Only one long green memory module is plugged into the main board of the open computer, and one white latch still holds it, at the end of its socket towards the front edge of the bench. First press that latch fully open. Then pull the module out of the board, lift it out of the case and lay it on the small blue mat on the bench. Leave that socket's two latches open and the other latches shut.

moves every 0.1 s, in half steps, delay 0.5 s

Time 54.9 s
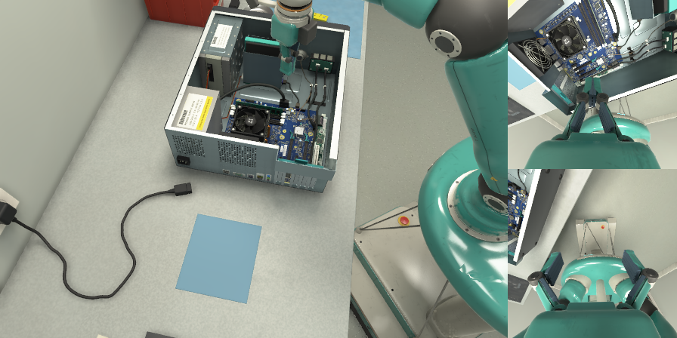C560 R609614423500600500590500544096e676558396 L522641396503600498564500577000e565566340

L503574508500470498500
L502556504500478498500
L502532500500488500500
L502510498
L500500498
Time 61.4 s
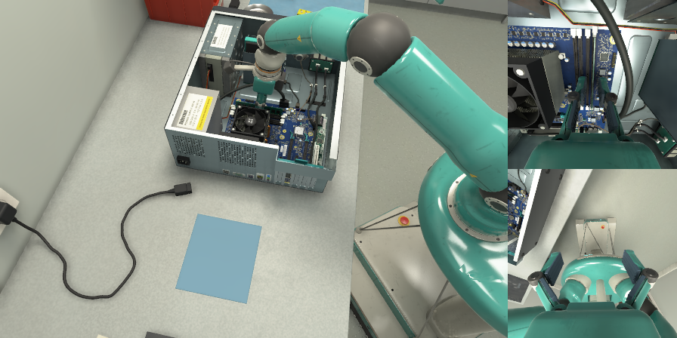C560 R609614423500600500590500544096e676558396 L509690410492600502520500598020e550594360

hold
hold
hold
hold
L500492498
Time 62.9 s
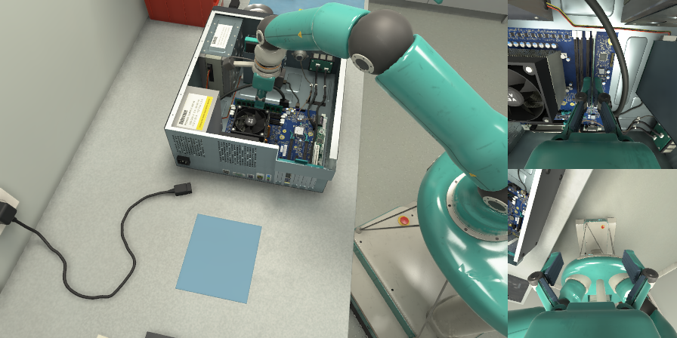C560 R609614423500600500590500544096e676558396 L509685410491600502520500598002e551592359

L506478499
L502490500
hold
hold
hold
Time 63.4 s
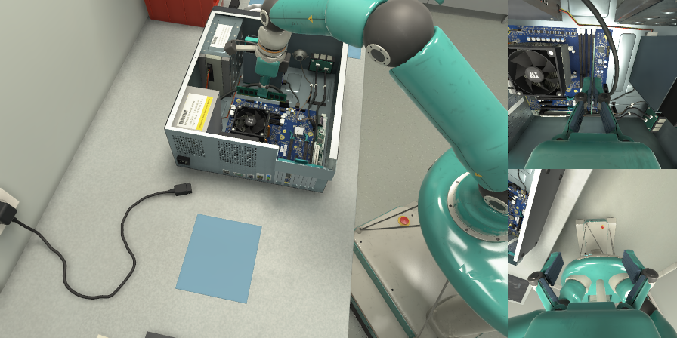C560 R609614423500600500590500544096e676558396 L511674410491600502520500598002e554585357

L502486496
L503470492498500502500
L504444484494500501500
L505426472490500501500
L503414458488500503500
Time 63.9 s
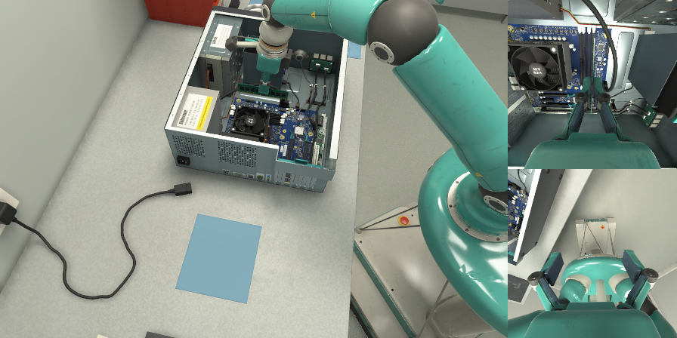C560 R609614423500600500590500544096e676558396 L511672410492600502520500598002e555584356

L499414443486500502500
L493426427486500502500
L486442412486500502500
L481460403486500502500
L480474399486498502500
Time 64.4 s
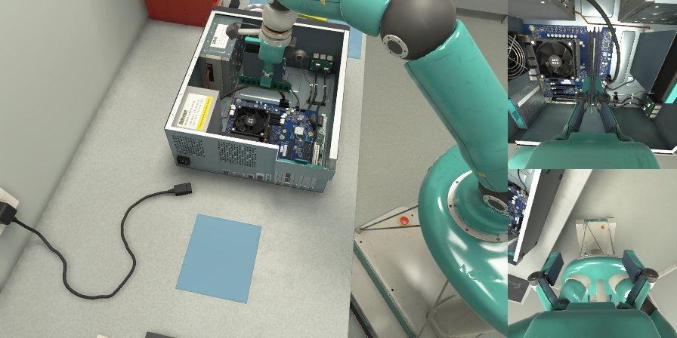C560 R609614423500600500590500544096e676558396 L512660405490599497520505598002e557579353

L476486398488500503500
L476492398488500503500
L476496396488500503500
L474498396488500503500
L474498396488500503500
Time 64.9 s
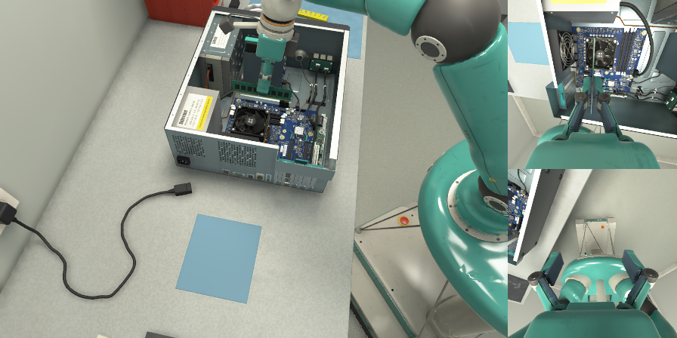C560 R609614423500600500590500544096e676558396 L508644383488598484520518596002e562569342

L476498398488500503500
L476504398490500503500
L474512398488500503500
L475524402486500502500
L475536406486500502500
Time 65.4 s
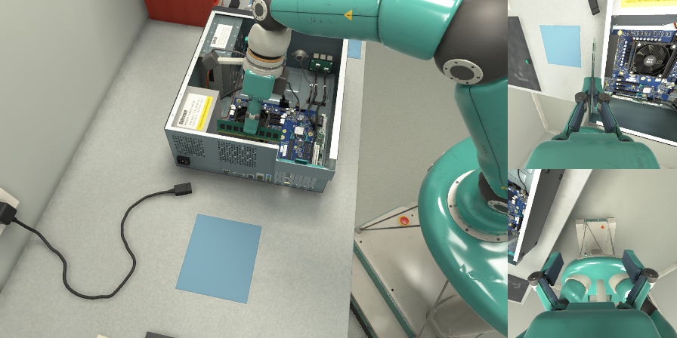C560 R609614423500600500590500544096e676558396 L501643355486595474519529594002e563565329

L476548415485500504500
L477560421485500504500
L478572431487500505500
L481582441488500503500
L483588454488500503500
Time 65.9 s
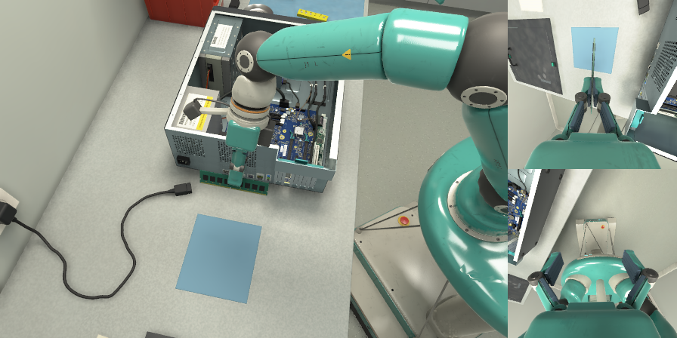C560 R609614423500600500590500544096e676558396 L494647328484592463519540590002e563564321

L486592464487500505500
L489590473489500505500
L490580479492500503500
L493558487494500501500
L497534494496500502500
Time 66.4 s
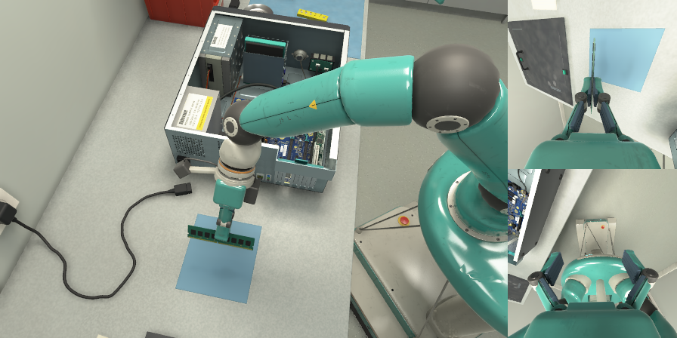C560 R609614423500600500590500544096e676558396 L488667309482586452517551584002e555572318

L498514498
hold
hold
hold
hold
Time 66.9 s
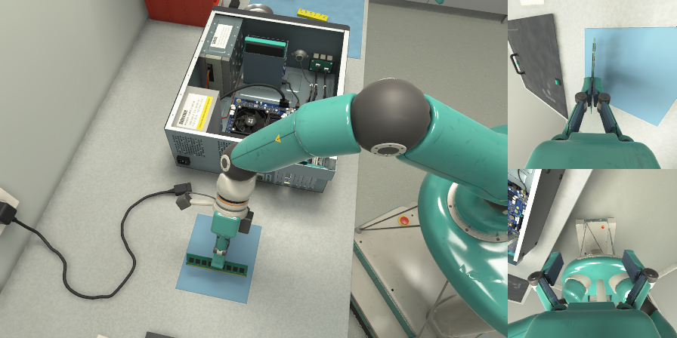C560 R609614423500600500590500544096e676558396 L486687302480581445516558580002e544586319

L500506498
L500514496
L500518496
L498518496
L500516496
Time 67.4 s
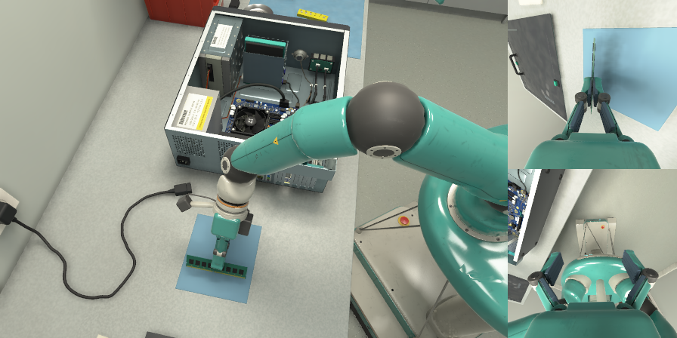C560 R609614423500600500590500544096e676558396 L486688302480581445516559579002e543587319

L500514498500500500510
L500506498500500500508
L500500500
hold
hold
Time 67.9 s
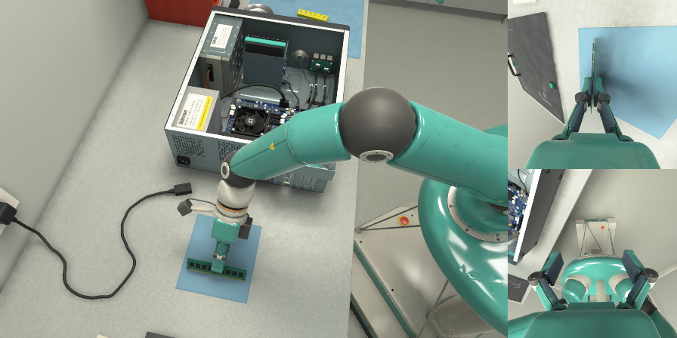C560 R609614423500600500590500544096e676558396 L485693301480581445516559579002e541590319

L502500504
L503502508
L505502511
L503500512
L503498512
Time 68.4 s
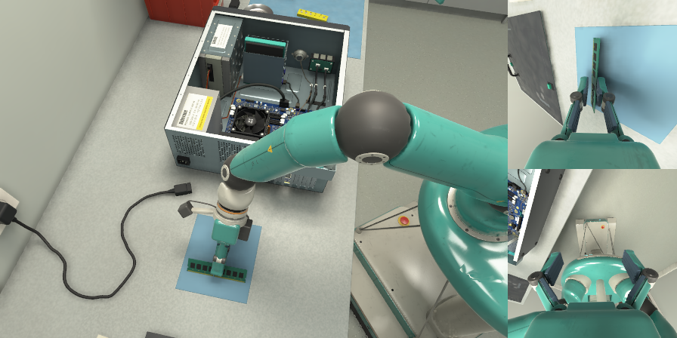C560 R609614423500600500590500544096e676558396 L485695301480581445516559579014e540591319

L503498512
L505496513
L505492513
L503476510
L501456506500500500540
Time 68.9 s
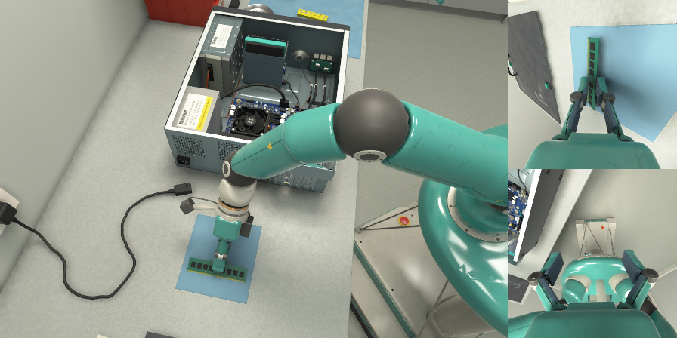C560 R609614423500600500590500544096e676558396 L486695304480581445516559579014e540592320

L500428498500500500540
L499408490500500500540
L498402486500500500540
L498410486500500500540
L497434490500500500540
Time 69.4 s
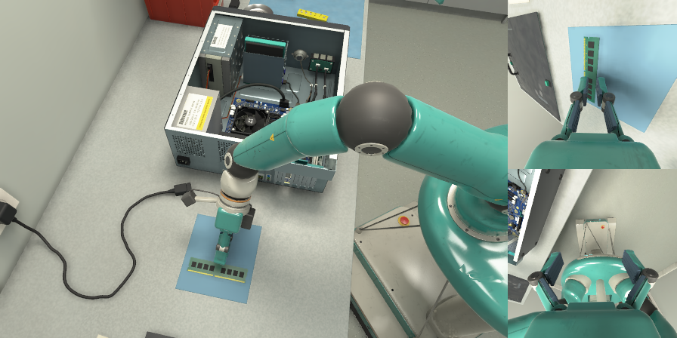C560 R609614423500600500590500544096e676558396 L487692307480581444516559579014e541590322

L499460494500500498540
L498482496500500498540
L500492498500500500540
L500498498498500502540
L500498500498500500527
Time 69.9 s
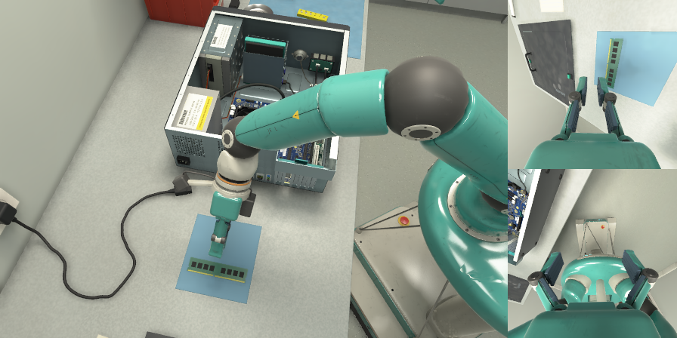C560 R609614423500600500590500544096e676558396 L486669305479581445516559579022e550577319

hold
hold
hold
hold
hold
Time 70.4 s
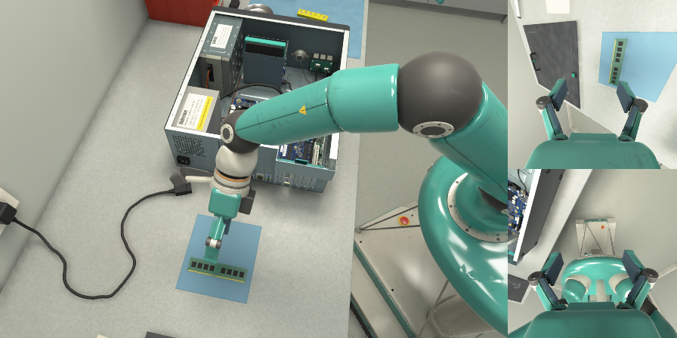C560 R609614423500600500590500544096e676558396 L486666304479580444516559579090e552574318

hold
hold
hold
hold
hold
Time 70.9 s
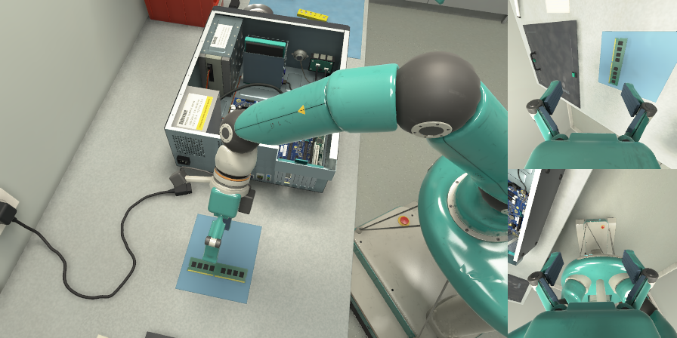C560 R609614423500600500590500544096e676558396 L486666304480580444517559579096e552575318

hold
hold
hold
hold
hold
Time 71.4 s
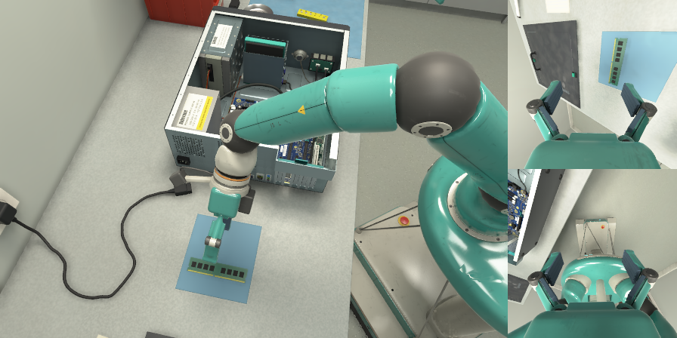C560 R609614423500600500590500544096e676558396 L486666304480580444517559579096e552575318

done
